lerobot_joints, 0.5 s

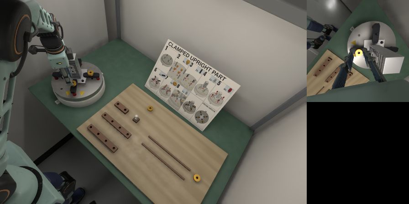R joints 0 32 46 109 -28 47 -89, 406 287 174, 3 6 -100, 51 86 7, 37. Torso joints 441. Base. Camera 203 -291 821, 48 27 -83, 64 -76 12
{"j1.pos": 0.3, "j2.pos": 31.7, "j3.pos": 46.0, "j4.pos": 109.4, "j5.pos": -28.4, "j6.pos": 47.1, "j7.pos": -89.5, "grip.pos": 26, "t1.pos": 440.7, "forward.pos": 0.0, "left.pos": 0.0, "turn_left.pos": 0.0}

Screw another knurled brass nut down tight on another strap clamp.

{"j1.pos": -0.3, "j2.pos": 37.4, "j3.pos": 48.2, "j4.pos": 105.6, "j5.pos": -35.0, "j6.pos": 52.6, "j7.pos": -107.3, "grip.pos": 26, "t1.pos": 440.6, "forward.pos": 0.0, "left.pos": 0.0, "turn_left.pos": 0.0}
